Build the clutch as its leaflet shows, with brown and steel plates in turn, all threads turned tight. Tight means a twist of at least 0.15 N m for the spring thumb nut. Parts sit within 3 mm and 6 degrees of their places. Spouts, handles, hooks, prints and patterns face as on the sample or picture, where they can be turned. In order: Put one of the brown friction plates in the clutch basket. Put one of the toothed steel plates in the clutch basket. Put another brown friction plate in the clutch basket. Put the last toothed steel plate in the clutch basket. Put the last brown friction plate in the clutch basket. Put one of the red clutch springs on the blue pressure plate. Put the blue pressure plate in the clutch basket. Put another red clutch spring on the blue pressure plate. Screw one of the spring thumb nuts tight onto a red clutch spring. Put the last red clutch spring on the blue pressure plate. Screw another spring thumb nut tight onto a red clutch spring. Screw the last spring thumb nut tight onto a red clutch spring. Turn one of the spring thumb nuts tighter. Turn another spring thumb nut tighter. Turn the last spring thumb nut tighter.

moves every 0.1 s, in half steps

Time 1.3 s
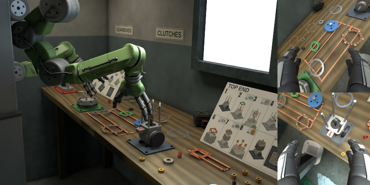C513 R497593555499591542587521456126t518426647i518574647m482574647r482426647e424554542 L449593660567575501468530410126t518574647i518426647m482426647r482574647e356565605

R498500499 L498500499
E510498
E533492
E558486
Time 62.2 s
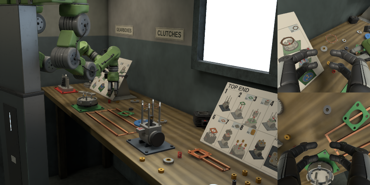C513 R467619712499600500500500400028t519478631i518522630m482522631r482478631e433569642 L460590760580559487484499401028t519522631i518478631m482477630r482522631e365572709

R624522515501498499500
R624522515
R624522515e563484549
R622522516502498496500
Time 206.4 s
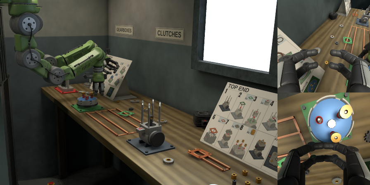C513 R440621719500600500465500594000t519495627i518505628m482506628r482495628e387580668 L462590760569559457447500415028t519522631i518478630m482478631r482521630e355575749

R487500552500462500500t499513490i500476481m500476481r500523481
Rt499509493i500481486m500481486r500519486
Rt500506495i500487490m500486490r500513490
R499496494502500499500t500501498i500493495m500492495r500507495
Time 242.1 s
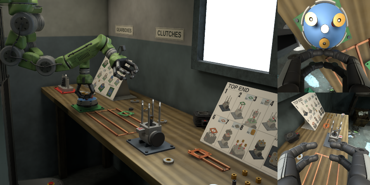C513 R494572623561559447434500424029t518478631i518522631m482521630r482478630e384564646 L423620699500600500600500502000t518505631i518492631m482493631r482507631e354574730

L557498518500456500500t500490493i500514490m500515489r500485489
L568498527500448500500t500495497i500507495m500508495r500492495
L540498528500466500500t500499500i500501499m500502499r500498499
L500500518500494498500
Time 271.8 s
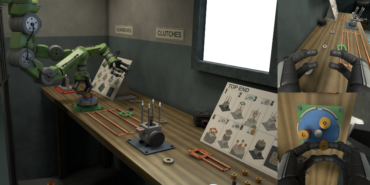C513 R414620724500600500418500443015t519485631i518516630m482505629r482495629e373580662 L479590738561554442431500427028t518522630i518478630m482478631r482522630e368559749

Rt500499499i500501500m500501500r500499500
Rt500499500m500502500r500499500
Rt500499500i500501499m500502499r500498499
Rt500495500i500505499m500506499r500493499
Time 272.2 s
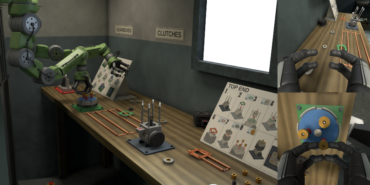C513 R414620724500600500417500444020t519482631i518518630m482508630r482493630e373580662 L479590739561554442431500427028t518522630i518478630m482478631r482522630e368559749

Rt500491500i500508500m500513500r500486501
Rt499492500m500513501r500487501
Rt499498500i500502501r500491501
Rt499503500i500498501
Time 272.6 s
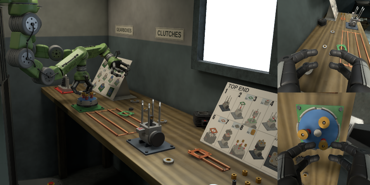C513 R414620724500600500417500444035t519474631i518524630m482520630r482480630e373580662 L479590739561554442431500428028t518522630i518478630m482478631r482522630e368559749

Rt500504500
Ri500498500
hold
hold
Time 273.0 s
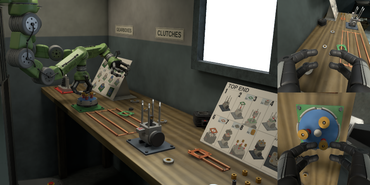C513 R414620724500600500417500444028t519478631i518522631m482522631r482479630e373580662 L479590739561554442431500427028t518522630i518478630m482478631r482522630e368559749

R498480500
R500460498500502500500
R512440501500514500500
R528430503500532500500
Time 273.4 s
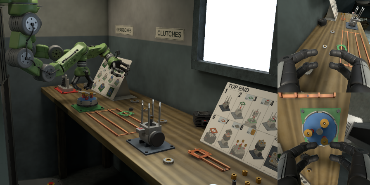C513 R416611725500600500414500450028t519478631i518522631m482522631r482479630e374576664 L479590738561554442431500428028t518522630i518478630m482478631r482522630e368559749

R549430504500556500500
R563444503500576500500
R559476502500584500500
R545508501500582500500
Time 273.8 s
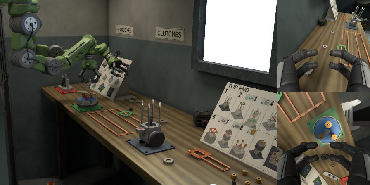C513 R427603725500600500400500500028t519478631i518522631m482522631r482478630e381568669 L479590739561554442431500427028t518522630i518478630m482478631r482522630e368559749

R527534498500572500500
R516544496500562498500
R508540494500546498500
R503528495500532498500
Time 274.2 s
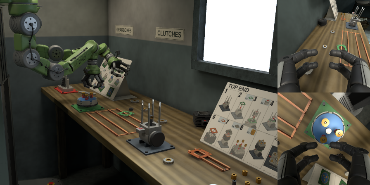C513 R431611725500600500408500540028t519478631i518522631m482522631r482478630e384576670 L479590739561554442431500427028t518522630i518478630m482478631r482522630e368559749

R500514498500516500500
R499506498
hold
Re491464487
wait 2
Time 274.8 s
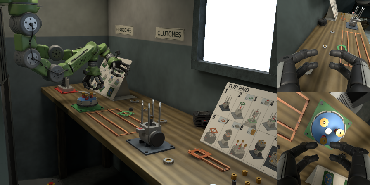C513 R431613725500600500410500544028t519478631i518522631m482522631r482478630e384578670 L479590739561554442431500428028t518522630i518478630m482478631r482522630e368559749

R499516498
R499534498
R499536498e498520493
R499528498e495510495
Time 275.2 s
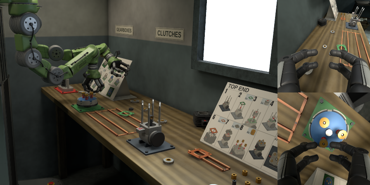C513 R431617725500600500410500544028t519478631i518522631m482522631r482478630e383581670 L479590739561554442431500427028t518522630i518478630m482478631r482522630e368559749

R498514500
hold
hold
R499500498
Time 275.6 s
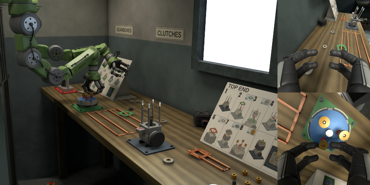C513 R431620725500600500410500544028t519478631i518522631m482522631r482478630e383581669 L479590739561554442431500427028t518522630i518478630m482478631r482522630e368559749

hold
hold
Rt500502500i500497500m500497500r500503500
Rt500505500i500495500m500495500r500505500
Ri500495500m500495500
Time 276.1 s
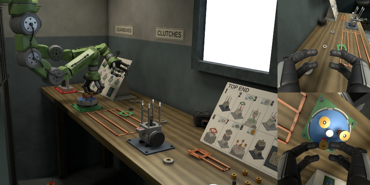C513 R431620725500600500410500544022t519481631i518519631m482519631r482482630e383581669 L479590739561554442431500428028t518522630i518478630m482478631r482522630e368559749

Rt500504500i500495500m500495500r500505500
Rt500503500i500498500m500495500r500505500
Rt500498500i500500499m500495500r500505500
Ri500500499m500495500r500505500
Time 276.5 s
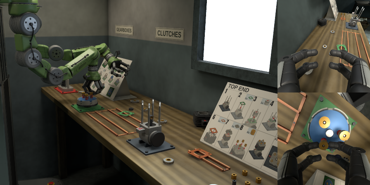C513 R431620725500600500410500544020t519482631i518518631m482513631r482487630e383581669 L479590739561554442431500428028t518522630i518478630m482478631r482522630e368559749

Rm500495500r500505500
Rm500495500r500505500
Rm500495500r500505500
Rm500495500r500505500
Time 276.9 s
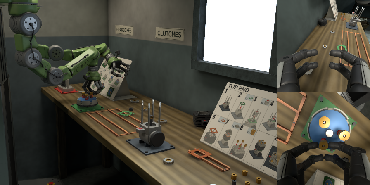C513 R431620725500600500410500544022t519481631i518518631m482508631r482493631e383581669 L479590739561554442431500427028t518522630i518478630m482478631r482522630e368559749

Rt500506498i500494497m500495497r500505497
Rt500514493i500482490m500484488r500515488
Rt500520487i500472481m500476478r500524478
R499498498500504500500t500520486i500471478m500474476r500526477
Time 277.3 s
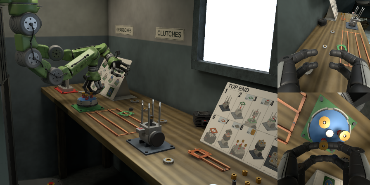C513 R431621725500600500410500544015t519485629i518516629m482505628r482495628e383581669 L479590739561554442431500427028t518522630i518478630m482478631r482522630e368559749

R501496496500518500500t499521486i500470478m500473477r500527478
R503496497500534500500t499520488i500470479m500473478
R503496495500542498500
R503496495500544498500m500473477
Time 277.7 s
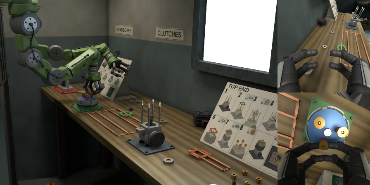C513 R432620724501600500422500563015t518485631i518516630m482505629r482495629e383582669 L479590738561554442431500428028t518522630i518478630m482478631r482522630e368559749

R503498495500546500500t501521485
R501498494501546502500
R501498494502544500500e505498497
R499498494500542500500
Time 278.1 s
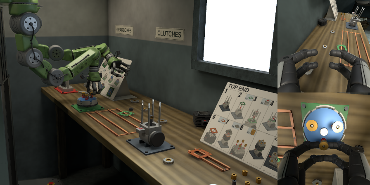C513 R433620723500600501445499584014t520485629i518515630m482505629r482495629e384583669 L479590738561554442431500428028t518522630i518478630m482478631r482522630e368559749

R501496496500528500500t498520487i500470478
R502496499500512500500
hold
hold
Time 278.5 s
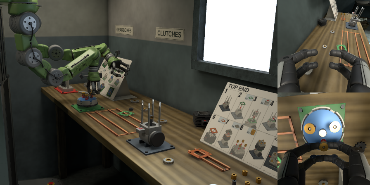C513 R432620722500600500453500588014t517486630i518515630m482505629r482495629e384583668 L479590738561554442431500428028t518522630i518478630m482478631r482522630e368559749

R504498501500516500500
R505498497500530500500
R505498497500538500500
R505498495500540500500
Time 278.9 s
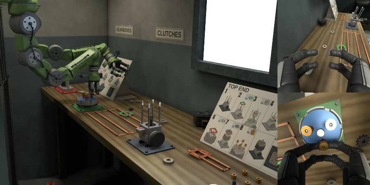C513 R433620722500600500472500596014t517485630i518515630m482505629r482495629e384583668 L479590738561554442431500427028t518522630i518478630m482478631r482522630e368559749

R501498494500540500500 L498498500
R501498494500538500500
R501498496500524500500
hold
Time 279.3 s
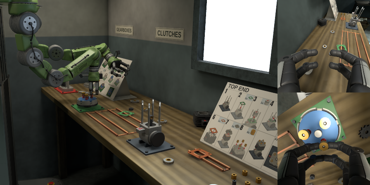C513 R433620721500600500492500600014t517485630i518515630m482505629r482495629e384584668 L479590738561554442431500427028t518522630i518478630m482478631r482522630e368559749

R500498500500504500500
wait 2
Rt501516489i499476485m500478484r500521484
Rt501506497i500490496m500491495r500508495
Rt500499500i500499500m500499500r500501500
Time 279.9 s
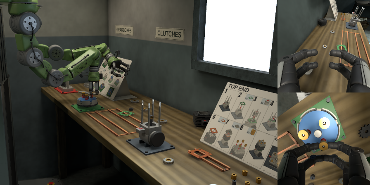C513 R433620721500600500493500600016t517484631i518516631m482505630r482495629e384584668 L479590738561554442431500428028t518522630i518478630m482478631r482522630e368559749

Rt500499500i500501500m500501500r500499500
Rt500499499i500501499m500502499r500499499
Rt500499499i500502499m500502499r500498499
Rt500495501i500505500m500506500r500493500
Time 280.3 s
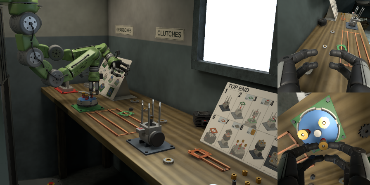C513 R433620721500600500493500600021t517482631i518518630m482508629r482492629e384584668 L479590739561554442431500427028t518522630i518478630m482478631r482522630e368559749

Rt501491501i500509500m500514501r500486501
Ri500506500
Rt501498499i500502500r500491501
Rt501503499i500498500
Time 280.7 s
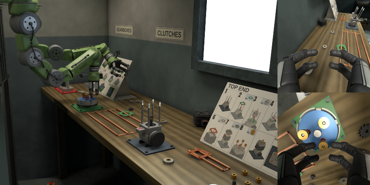C513 R433620721500600500493500600035t518474631i518524630m482520631r482480630e384584668 L479590739561554442431500427028t518522630i518478630m482478631r482522630e368559749

hold
Rt500503500
hold
hold
R499480498
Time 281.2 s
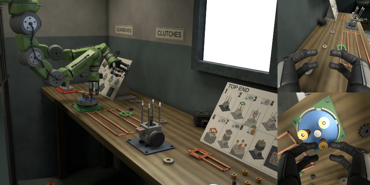C513 R433620721500600500493500600028t518478631i518522630m482522631r482479630e384584668 L479590739561554442431500428028t518522630i518478630m482478631r482522630e368559749

R501460496499498498500 L497500497502502499500
R511440482495486495500 L488502491514510493500
R522430462492470492500 L477506484530520487500
R539428435482448487500 L466510477546534478500
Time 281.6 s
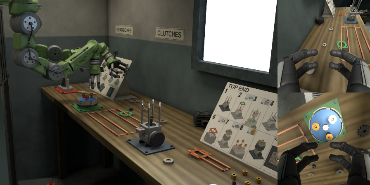C513 R437608716504600496479504598028t518478631i518522630m482522631r482479630e384575667 L476591737559558444425514436028t518522630i518478630m482478631r482522630e366559748

R553432418475432486500 L458514471558544475500
R561434410470426487500 L456516469562552474500
R564436409468426488500 L456518471562556476500
R563438410464426489500 L456518471559558479500
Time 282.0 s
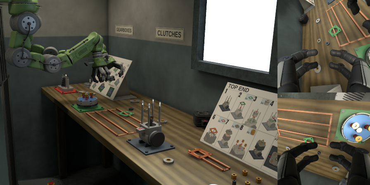C513 R450595697519597482435526571028t518478631i518522630m482522631r482478630e383564663 L467595731551571451415548481028t518522630i518478630m482478631r482522630e361562744

R563438410461426492500 L454516470556560481500
R561438410458428496500 L454516470554562482500
R562438408455430497500e504484484 L456516471551564484500
R562438408451432498500 L456516471551566486500
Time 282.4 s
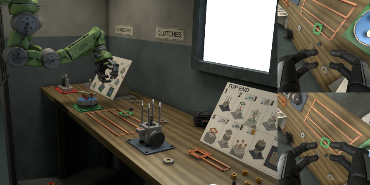C513 R463582678534588468411541520028t518478631i518522630m482522631r482478630e383558659 L458599725541582461426556538028t518522630i518478630m482478631r482522630e357564741

R562438408448434502500 L456516471548568487500
R562438408445436505500 L456516469546570489500
R560440408445438507500 L454518470543572492500
R555440409442442508500 L454518470543574494500
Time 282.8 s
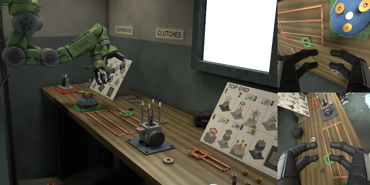C513 R476570659547576455413533464028t518478631i518522630m482522631r482478630e384555655 L448603720531591471462540584028t518522630i518478630m482478631r482522630e355565739

R551442410442446510500 L454518470540574497500
R544448420448454512500 L456518471537576499500
R537454433454464509500 L456518471535578500500
R527466449464474505500 L456518471532578504500
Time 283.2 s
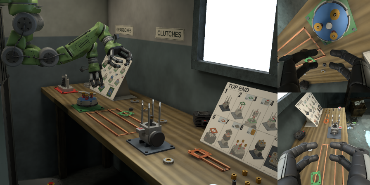C513 R485560643556563446427507432028t518478631i518522630m482522631r482478630e385554652 L439607714519597483514514598028t518522630i518478630m482478631r482522630e354566736

R517476465474482504500 L456518471529578507500
R509486482487490503500 L456518471525578508500
Re521544507 L457518473522576510500
Re518544509 L463516476518566511500
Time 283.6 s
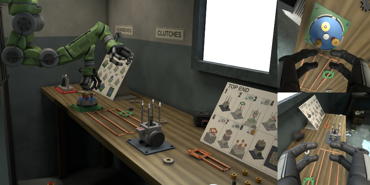C513 R487557639558559445431500427028t518478631i518522630m482522631r482478630e385555651 L430611708507600494564500577028t518522630i518478630m482478631r482522630e354567734

L468512480514556510500
Re513532507 L475508484510542509500
Re513532505 L482506489507530506500
Re509524504 L491502496503516503500
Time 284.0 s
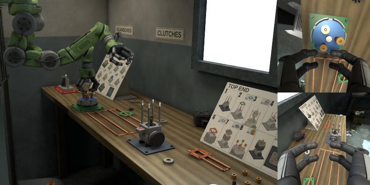C513 R487557639559559445431500427028t518478631i518522630m482522631r482478630e387558652 L426613706501600500583500556028t518522630i518478630m482478631r482522630e355567732

hold
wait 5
R498498501 L498500501
hold
hold
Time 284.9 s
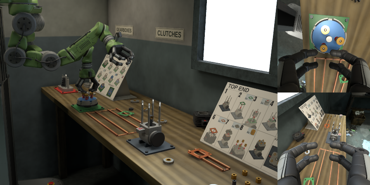C513 R487557639558559445431500428028t518478631i518522630m482522631r482478630e387559652 L426613706500600500583500556028t518522630i518478630m482478631r482522630e355567732

R496498501
hold
L498502501
L498518501
L495534503
L496536501
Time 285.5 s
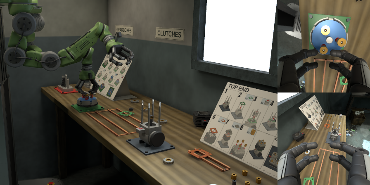C513 R487557640559559445431500428028t518478631i518522630m482522631r482478630e387559652 L425617706500600500583500556028t518522630i518478630m482478631r482522630e354569732

L498528501
L498514500
L498504500
hold
